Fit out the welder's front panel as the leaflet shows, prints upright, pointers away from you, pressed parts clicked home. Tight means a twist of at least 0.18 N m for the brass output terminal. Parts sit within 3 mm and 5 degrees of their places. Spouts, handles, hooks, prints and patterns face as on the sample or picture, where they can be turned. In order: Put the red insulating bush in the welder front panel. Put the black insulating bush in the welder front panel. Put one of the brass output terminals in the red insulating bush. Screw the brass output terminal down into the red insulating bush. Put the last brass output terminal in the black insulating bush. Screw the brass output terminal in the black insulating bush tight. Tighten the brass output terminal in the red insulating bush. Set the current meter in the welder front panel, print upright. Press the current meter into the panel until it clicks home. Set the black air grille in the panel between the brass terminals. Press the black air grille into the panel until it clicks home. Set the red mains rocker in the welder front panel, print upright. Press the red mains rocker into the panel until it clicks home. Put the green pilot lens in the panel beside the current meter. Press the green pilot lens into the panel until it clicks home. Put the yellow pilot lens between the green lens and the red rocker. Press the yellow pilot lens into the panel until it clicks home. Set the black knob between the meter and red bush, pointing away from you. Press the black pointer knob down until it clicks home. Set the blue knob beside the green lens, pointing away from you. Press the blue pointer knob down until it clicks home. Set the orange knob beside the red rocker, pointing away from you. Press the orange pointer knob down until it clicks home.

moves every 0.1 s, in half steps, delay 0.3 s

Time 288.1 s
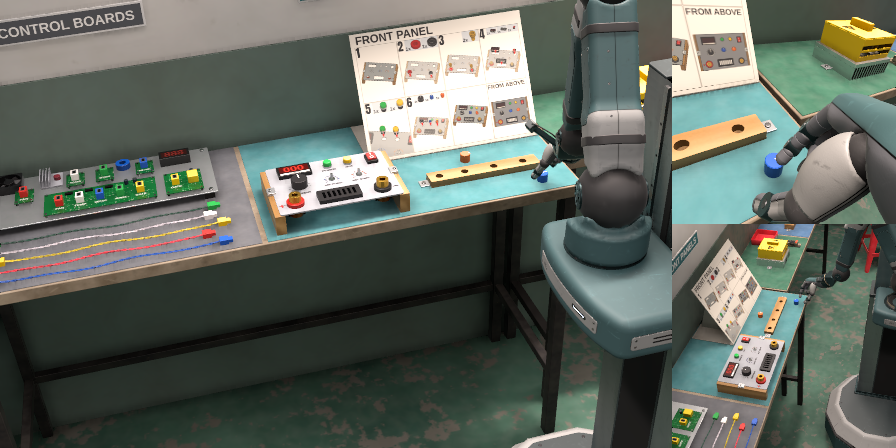C534 R596764690458585533561500579020t515522625i515571625m506544574e602637622

hold
B497500500
B488500500
B481500500
B482500500
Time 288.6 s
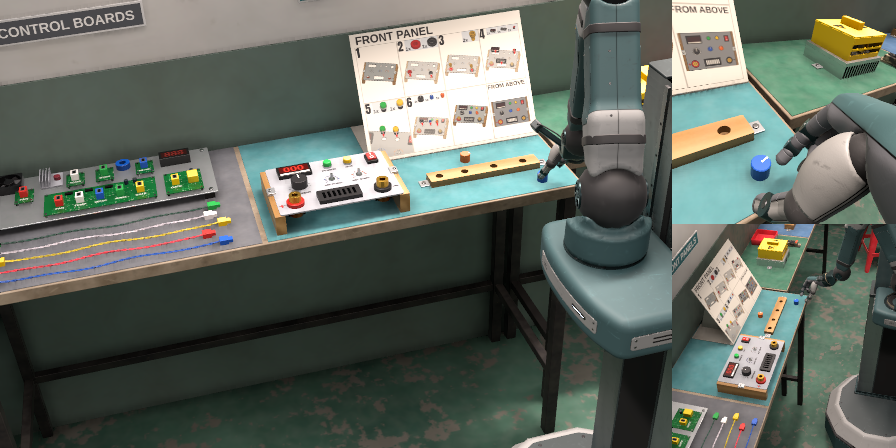C534 R598764690459585533562500579020t515522625i515571625m506544574e603637623

hold
hold
hold
hold
hold
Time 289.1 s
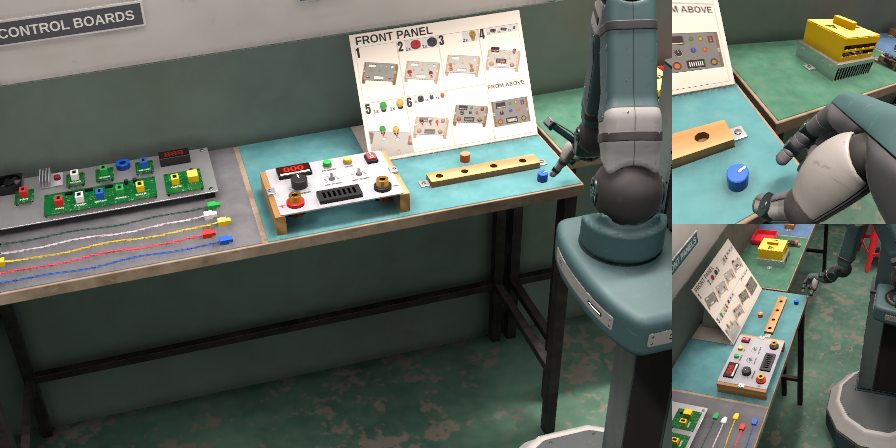C534 R603764691459585533562500579020t515522625i515571625m506544574e608637624

hold
R490504511500498500500
R482508523500494500500
R472516536500492500500
R467522539500490500500
